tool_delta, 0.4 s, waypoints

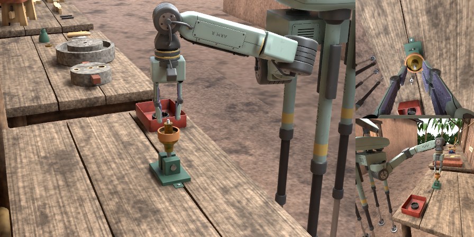R -32 488 1242, -1 100 0, -99 -1 -14, 36. Base. Camera 666, -1 38 93, 100 2 0

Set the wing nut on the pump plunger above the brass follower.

R414491483500500500503 B500500500
